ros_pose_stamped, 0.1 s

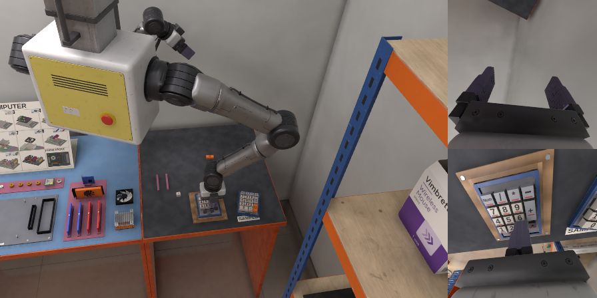R 110 -336 50, 0 0 -100, 40 -92 0, 0. L 456 -118 517, 42 -53 -74, 78 62 -1, 94. Base. Camera -838 -524 1298, 71 12 -70, 23 -97 7
right_pose: {position: {x: 0.1104, y: -0.3359, z: 0.0503}, orientation: {x: -0.979, y: -0.204, z: -0.001, w: 0.000}}
right_gripper: {position: 0.0000}
left_pose: {position: {x: 0.4559, y: -0.1177, z: 0.5168}, orientation: {x: 0.403, y: 0.840, z: -0.161, w: 0.325}}
left_gripper: {position: 0.0940}
base: {forward: 0.0000, left: 0.0000, turn_left: 0.000}

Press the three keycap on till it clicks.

right_pose: {position: {x: 0.1104, y: -0.3359, z: 0.0463}, orientation: {x: -0.979, y: -0.203, z: -0.001, w: 0.000}}
right_gripper: {position: 0.0003}
left_pose: {position: {x: 0.4559, y: -0.1178, z: 0.5168}, orientation: {x: 0.403, y: 0.840, z: -0.161, w: 0.325}}
base: {forward: 0.0000, left: 0.0002, turn_left: 0.000}
